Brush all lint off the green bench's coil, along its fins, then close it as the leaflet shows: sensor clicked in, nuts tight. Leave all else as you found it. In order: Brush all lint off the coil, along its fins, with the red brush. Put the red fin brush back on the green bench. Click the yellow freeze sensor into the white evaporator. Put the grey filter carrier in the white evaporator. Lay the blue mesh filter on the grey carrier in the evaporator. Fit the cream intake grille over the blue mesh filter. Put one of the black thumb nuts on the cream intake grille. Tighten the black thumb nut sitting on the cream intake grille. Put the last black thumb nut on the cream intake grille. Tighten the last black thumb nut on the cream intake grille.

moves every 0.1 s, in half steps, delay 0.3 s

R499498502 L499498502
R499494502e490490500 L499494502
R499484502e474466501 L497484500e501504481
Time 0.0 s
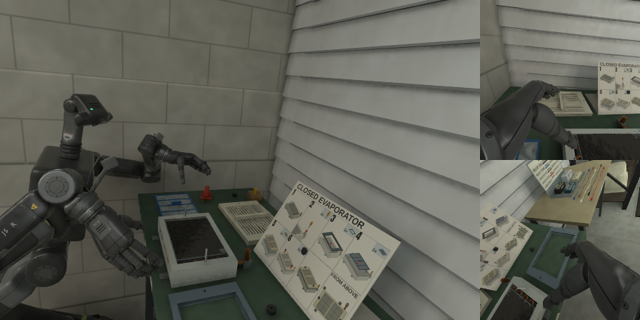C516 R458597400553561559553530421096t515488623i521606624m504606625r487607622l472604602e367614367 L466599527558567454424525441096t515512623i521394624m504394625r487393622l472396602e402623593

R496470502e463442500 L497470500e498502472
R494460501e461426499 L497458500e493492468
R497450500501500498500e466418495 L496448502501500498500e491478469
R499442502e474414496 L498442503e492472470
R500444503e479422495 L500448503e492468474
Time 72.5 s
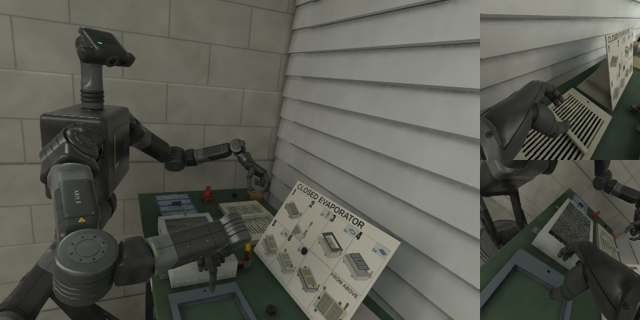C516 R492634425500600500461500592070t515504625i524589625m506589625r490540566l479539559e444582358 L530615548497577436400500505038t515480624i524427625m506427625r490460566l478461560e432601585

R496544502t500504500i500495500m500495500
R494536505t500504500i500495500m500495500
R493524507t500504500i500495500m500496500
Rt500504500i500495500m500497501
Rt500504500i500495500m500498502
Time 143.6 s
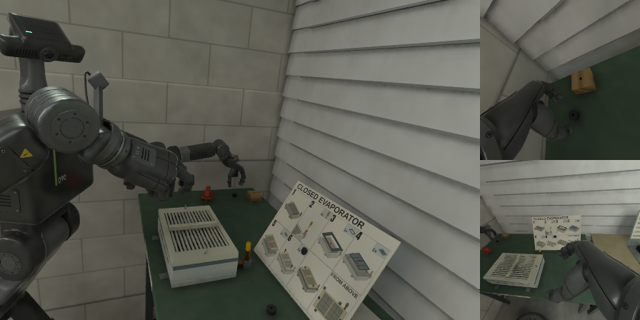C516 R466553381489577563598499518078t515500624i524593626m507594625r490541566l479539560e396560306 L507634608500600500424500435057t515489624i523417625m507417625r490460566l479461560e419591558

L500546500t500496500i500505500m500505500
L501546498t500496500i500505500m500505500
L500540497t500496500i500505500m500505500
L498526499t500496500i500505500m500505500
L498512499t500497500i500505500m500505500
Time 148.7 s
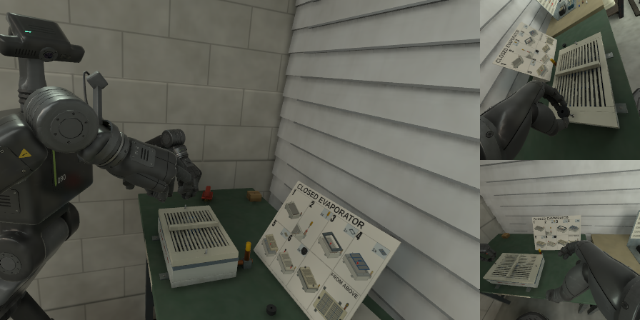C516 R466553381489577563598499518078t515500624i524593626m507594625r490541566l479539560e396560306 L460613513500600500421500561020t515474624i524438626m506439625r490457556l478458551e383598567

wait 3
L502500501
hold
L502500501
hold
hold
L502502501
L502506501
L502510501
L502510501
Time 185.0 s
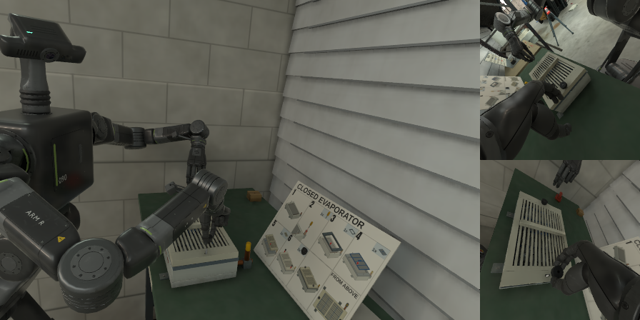C516 R488615443500600500514500599021t516527625i523562625m506562625r490543556l478542551e447586356 L460609541500600500493500600053t515487624i524419625m507419625r490460566l479461559e389579575

R498510499
R498508499
R497508498t502516496
R498510496
R498510496
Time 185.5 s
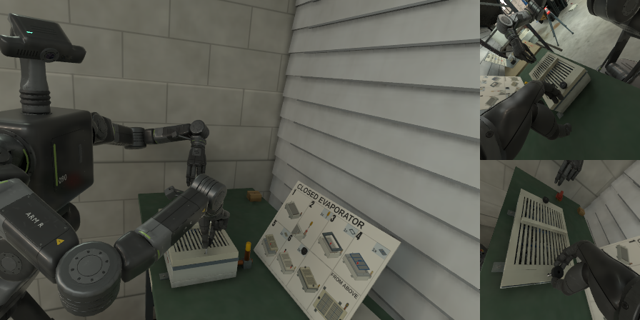C516 R488617443500600500514500599021t514527624i523562625m506563625r490543556l478542551e446587356 L460609541500600500493500600053t515487624i524419625m507419625r490460566l479461559e389579575

R500508497
R498508499
R498508499
R498508499
R498508499
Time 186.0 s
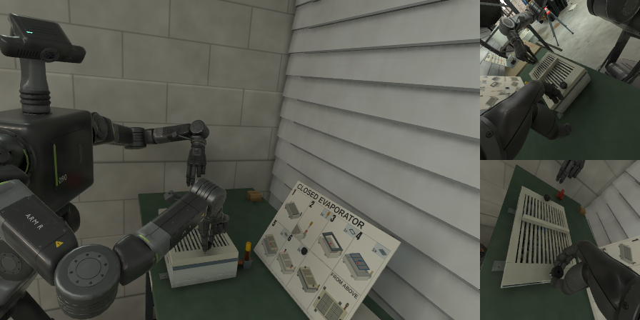C516 R488620443500600500514500599021t515527624i523562625m506563625r490543556l478542551e445589356 L460609541500600500493500600053t515487624i524419625m507419625r490460566l479461559e389579575

R498508499
R497508498
hold
hold
hold
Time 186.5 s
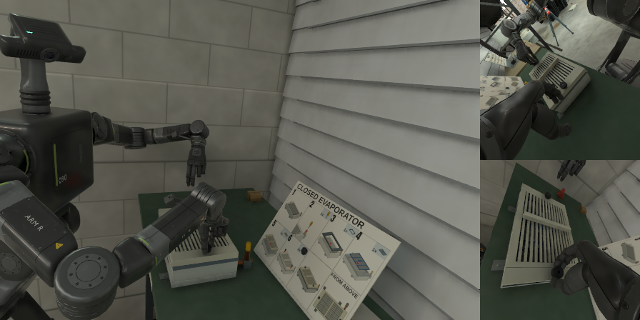C516 R488623443500600500514500599021t515527625i523562625m506563625r490543556l478542551e445590356 L460609541500600500493500600053t515487624i524419625m507419625r490460566l479461559e389579575

Rt501508498i500496499m500496499
Rt500501500i500500501m500499500
Rt500499500i500501500m500501500
Rt500498500i500502500m500502500
Rt500498500m500502500
Rt500497500i500503500m500503500
Rt500495500i500508500m500508500r500498504l501498502
Rt500497500l500499502
Rr500498507l501498505
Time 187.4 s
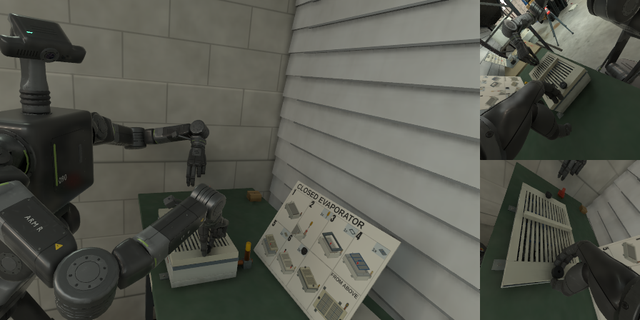C516 R488623443500600500514500599027t514523625i524565626m506566626r490543556l478542551e445590356 L460609541500600500493500600053t515487624i524419625m507419625r490460566l479461559e389579575

Rt501501500l500500504
Rr500500503l500499503
Rr500500502l500500502
R491496496r500500502
R475496494r500500502l501500502
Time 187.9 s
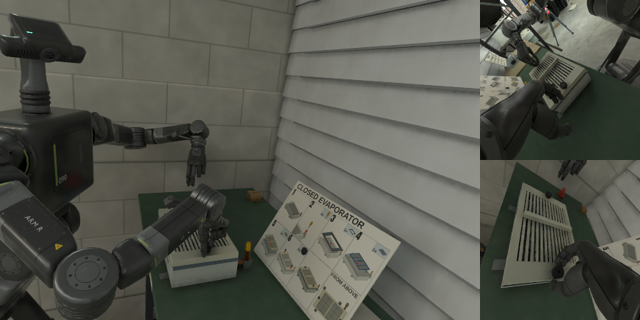C516 R488623443500600500514500599036t515521625i524572626m506573626r490541563l478540557e445590356 L460609541500600500493500600053t515487624i524419625m507419625r490460566l479461559e389579575

R465498487r500500502
R465498480
R488498476l500500501
R524498483
R553498489m500498499
R569498486m499494499
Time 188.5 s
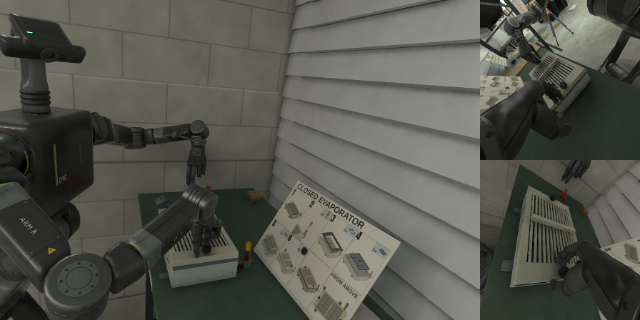C516 R482623440500600500514500599036t515521625i524572626m506573626r490541566l479539559e442591351 L460609541500600500493500600053t515487624i524419625m507419625r490460566l479461559e389579575

R556500501m498491498
R530500534i498494499m499496499
R484500553i499495499m500500499
R440498543i500499500m500501500e498504503
R426496503
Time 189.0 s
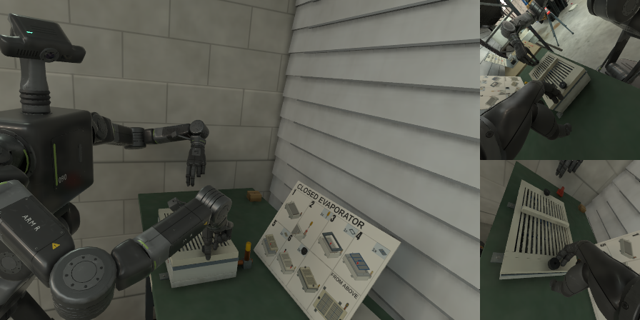C516 R493623440500600500514500599036t515521625i524574626m506571625r490541566l478539559e446589357 L460609541500600500493500600053t515487624i524419625m507419625r490460566l479461559e389579575

R436498462m500501501
R477498446t505507499
R524498460t501502500
R553500481
R571500484t499499500m499496499
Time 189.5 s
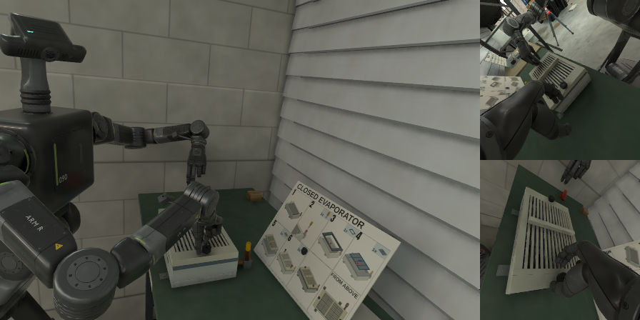C516 R482623442500600500514500599037t515521625i524572626m506572625r490541566l478539559e442590351 L460609541500600500493500600053t515487624i524419625m507419625r490460566l479461559e389578575

R559500500m499492498
R533500533
R485500551i499495499m500499500
R440496543i500499499m500501500
R424496502
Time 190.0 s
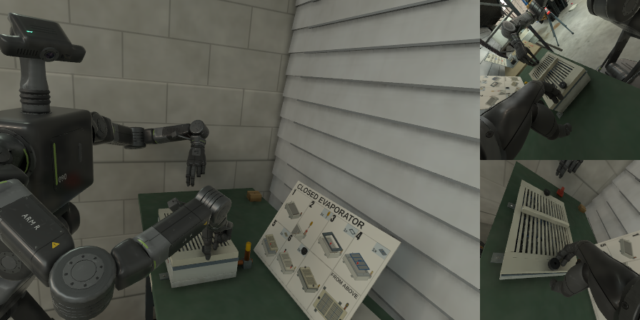C516 R493623440500600500514500599037t515521624i524574626m506572625r490541566l478539559e446589357 L460609541500600500493500600053t515487624i524419625m507419625r490460566l479461559e389578575

R435498463t506505500i500501500
R477498446t505506500
R524498460t501502500
R554500480
R571500484t499500500
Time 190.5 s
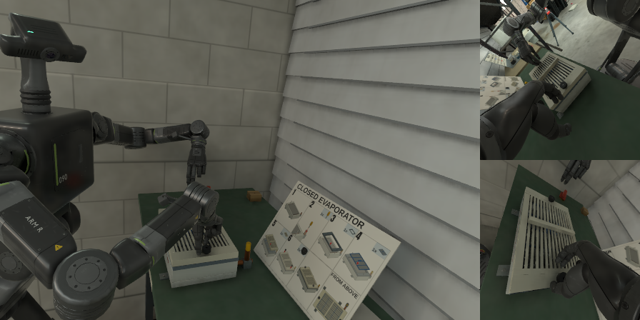C516 R482623442501600500514500599037t515521624i524572625m506572625r490541566l478539559e442591351 L460609541500600500493500600053t515487624i524419625m507419625r490460566l479461559e389578575

R558502502m499492499
R531500535i498494500
R485498551i499495500m500499500e517496532
R441496541i500499500
R424496502m500501500
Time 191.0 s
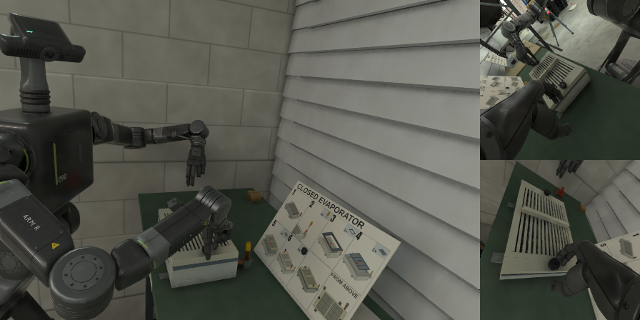C516 R493623440500600500514500599037t515522624i524574625m506572625r490541566l478539559e446589358 L460609541500600500493500600053t515487624i524419625m507419625r490460566l479461559e389578575

R435498463t506504500
R479498448t505506500
R524500460t502502500
R554500480t500501500
R571500484t500499500
